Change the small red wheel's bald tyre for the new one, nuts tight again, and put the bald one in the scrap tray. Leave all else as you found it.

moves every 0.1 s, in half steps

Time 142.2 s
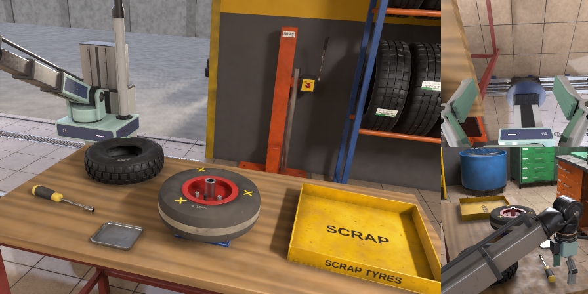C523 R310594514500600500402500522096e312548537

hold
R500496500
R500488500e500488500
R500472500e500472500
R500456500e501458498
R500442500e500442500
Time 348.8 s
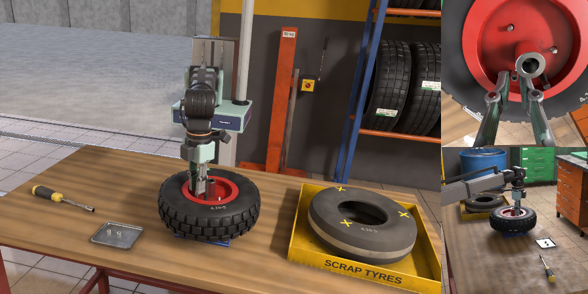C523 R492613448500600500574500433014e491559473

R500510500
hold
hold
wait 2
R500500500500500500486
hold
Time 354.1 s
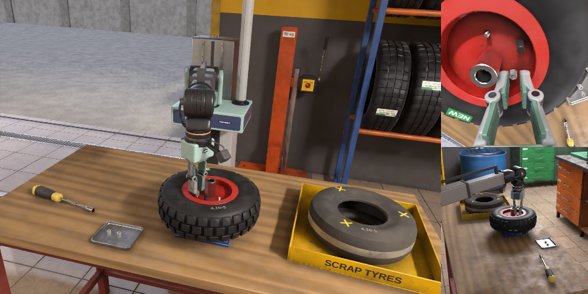C523 R491612448500600500442500419014e491558473

R500500500500348500500
R500500500500348500500
R500500500500348500500
R502500501500350500500
R504504501500364500500
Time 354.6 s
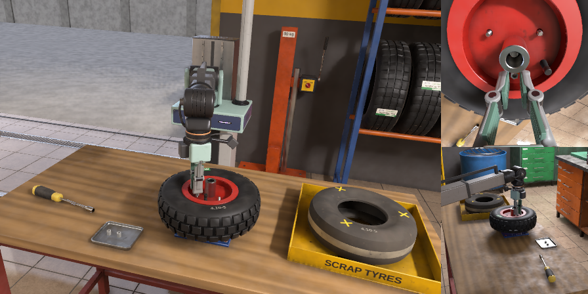C523 R491612448500600500532500405014e491558473

R504512501500390500500
R502516501500424500500
R500514500500458500500
R500506500
hold
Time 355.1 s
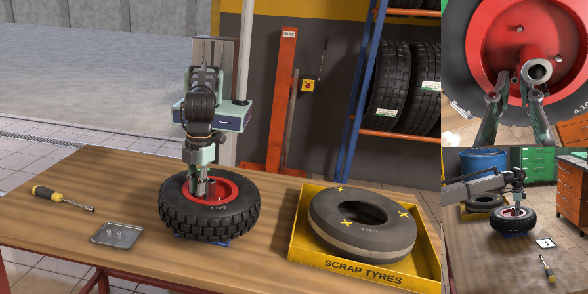C523 R492614448500600500582500443014e491560473

hold
hold
R500500500500500500486
hold
hold
hold
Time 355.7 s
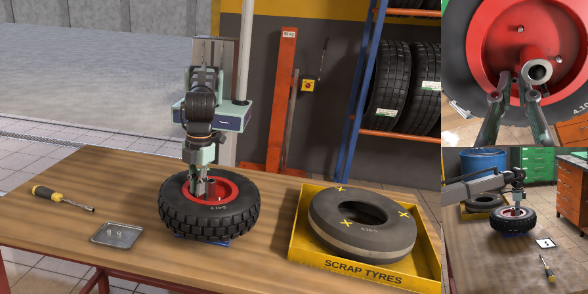C523 R492614448500600500582500443010e491560473

R500500500500508500500
R500500500500546500500
R500500500500592500500
R500500500500628500500
R500500500500644500500
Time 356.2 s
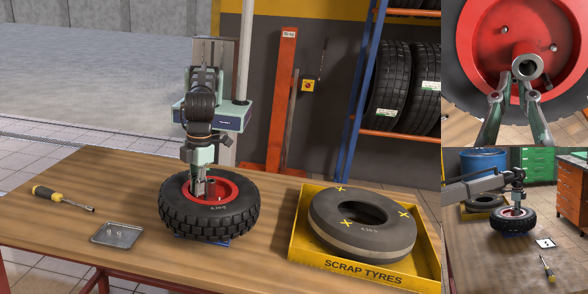C523 R492614448500600500562500422009e491560473

R500500500500648500500
R500500500500650500500
R500500500500650500500
R500500500500652500500
R500500500500652500500
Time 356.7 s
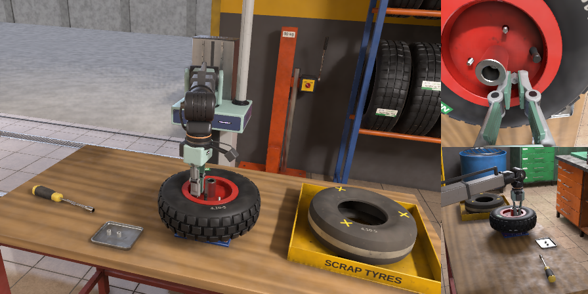C523 R492614448500600500456500410009e491560473

R500500500500652500500
R500500500500650500500
R500500500500650500500
R500500500500650500500
R500500500501652503500
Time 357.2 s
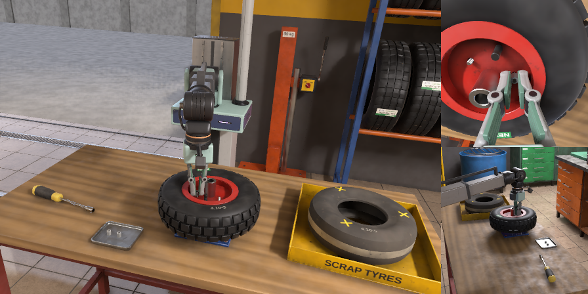C523 R492614448501600500402501483009e491560474

R500500500502652501500
R500500500500652500500
R500500500500652500500
R500500500500650500500
R500500500500650500500
